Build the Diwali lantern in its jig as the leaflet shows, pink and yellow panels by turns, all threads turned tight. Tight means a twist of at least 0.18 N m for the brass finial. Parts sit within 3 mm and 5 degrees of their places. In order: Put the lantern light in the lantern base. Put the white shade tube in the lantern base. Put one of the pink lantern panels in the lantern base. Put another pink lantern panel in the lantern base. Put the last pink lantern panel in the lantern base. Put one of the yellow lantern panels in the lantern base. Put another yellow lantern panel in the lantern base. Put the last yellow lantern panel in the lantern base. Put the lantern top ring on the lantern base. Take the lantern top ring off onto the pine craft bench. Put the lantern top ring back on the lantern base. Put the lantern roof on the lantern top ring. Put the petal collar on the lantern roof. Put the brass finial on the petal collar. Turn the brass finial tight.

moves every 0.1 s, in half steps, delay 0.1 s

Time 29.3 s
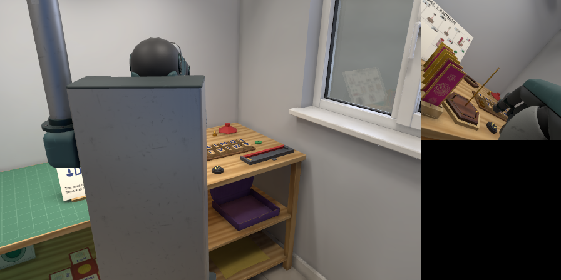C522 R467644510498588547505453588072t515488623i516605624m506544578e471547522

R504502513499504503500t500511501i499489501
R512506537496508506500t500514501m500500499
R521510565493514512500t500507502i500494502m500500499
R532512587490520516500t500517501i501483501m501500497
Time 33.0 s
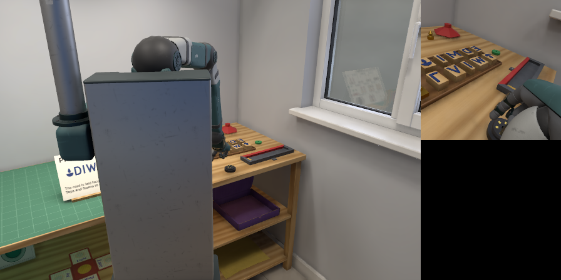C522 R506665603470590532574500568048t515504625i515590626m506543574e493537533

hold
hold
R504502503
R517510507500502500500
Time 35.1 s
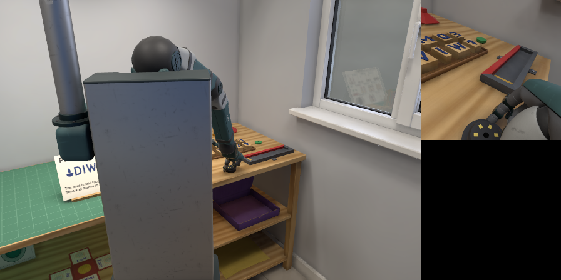C522 R522679610473590534579500562032t517514624i516579625m506544570e497561525

Ri501480496m500500497
R499500498m500500497
R496480497
R487456495500498500500m500500497
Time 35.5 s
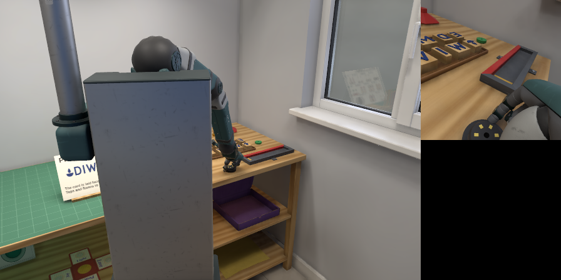C522 R522679610473590534579500562032t516514625i515578625m506544566e497561525

R462436487500494500500
R436430478500490500500
R420426470500488500500m500501499
R417426468500488500500
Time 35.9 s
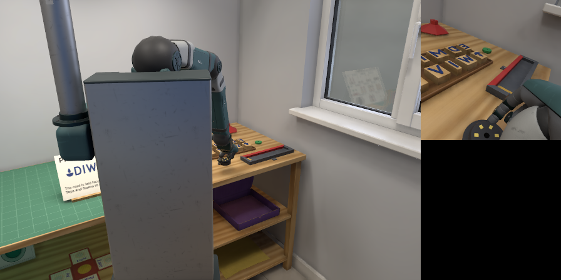C522 R511665606472590533575499566032t516514625i515578625m506544563e495539532

R418426465498488501500
R417424463498488501500
R418422460498488501500
R419422458498486501500
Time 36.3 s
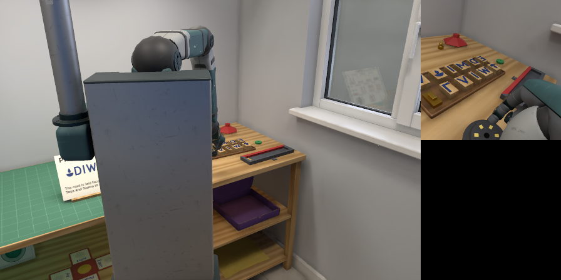C522 R498651599469590531570500571032t516514625i515578625m506545563e490524534

R421424457500486500500
R422424456500486500500
R425422452498488501500
R426420450498488501500
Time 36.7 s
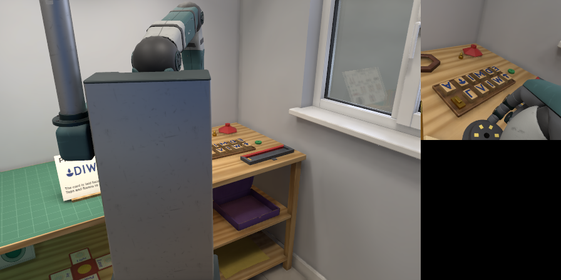C522 R481634589466590528563499578032t516514625i515578625m506545563e481502532

R430422448498488501500
R438428451500488500500t499521496
R449442460500490500500
R461458470498492501500
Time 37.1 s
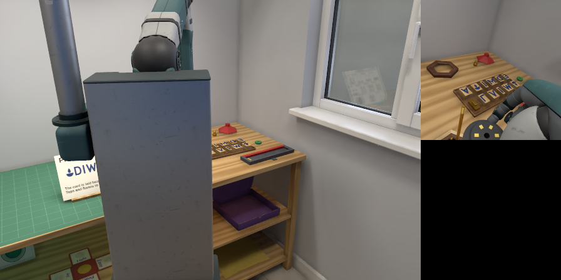C522 R470621580464590525557499582032t515514625i515578625m506545563e475490527

R477478485
R490492494
Rt502520497
hold
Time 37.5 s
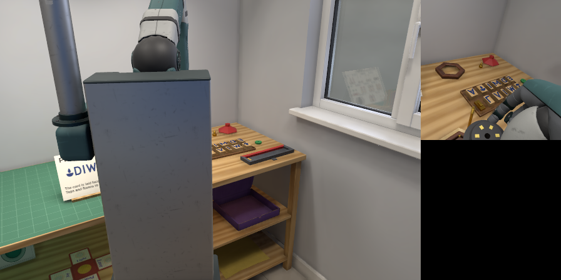C522 R467616577463590524555500584032t514514624i515578625m506545563e472483524

R497500504
R498502523501500502500
R499506547
R500510572501502502500
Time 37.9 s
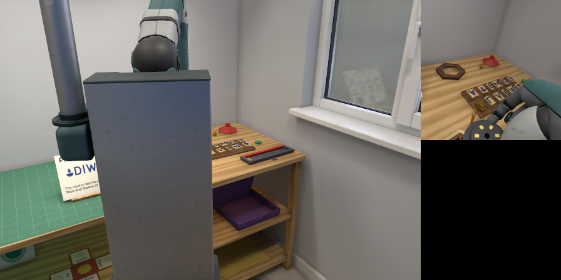C522 R466617580463590524555500584032t515514624i515578625m506545563e472484525

R500512580502502504500
R500512572
R500512549501502502500
R502508526
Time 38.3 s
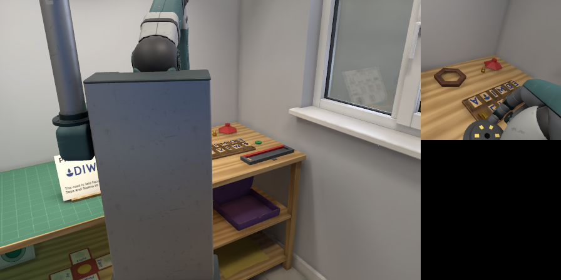C522 R466619595462589525556501583032t515514624i515578625m506545563e471490528

hold
hold
hold
hold
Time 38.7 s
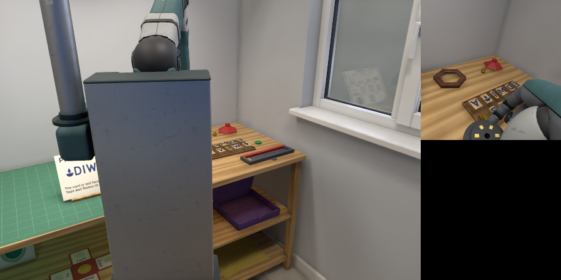C522 R466620597462589525556501583032t515514624i515578625m506545563e472492529

hold
R502502499
R504504498
R504506498
R502508499t503521497i502481497
R500510500
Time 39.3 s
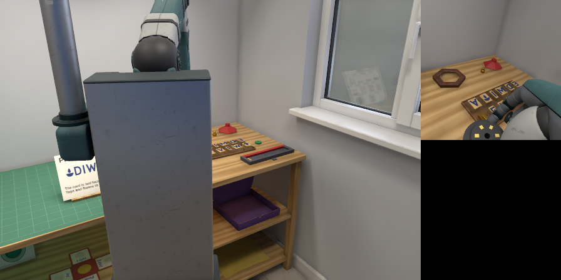C522 R467621597462589525556501583032t515514624i515578625m506545563e472492529

R500510500
R500508500
R500508500
R500508500
